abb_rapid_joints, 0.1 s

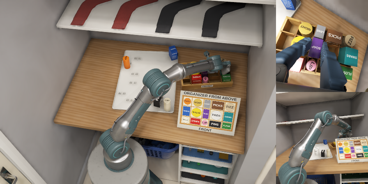R joints 41 38 74 40 54 101, 663 -378 92, 58 19 -80, 30 -95 0, 32. Torso joints 12. Base. Camera -626 -467 1526, 56 25 -79, 29 -95 -9
MoveAbsJ [40.9,38.0,73.6,39.8,54.1,101.4], vmax, fine, tool0;
g_MoveTo 32.2;
Set_torso [12.0];
Set_base [0.0,0.0,0.0];

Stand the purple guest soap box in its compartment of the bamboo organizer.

MoveAbsJ [40.9,38.5,74.2,40.2,53.2,100.5], vmax, fine, tool0;
g_MoveTo 27.3;
Set_base [0.2,0.0,0.0];
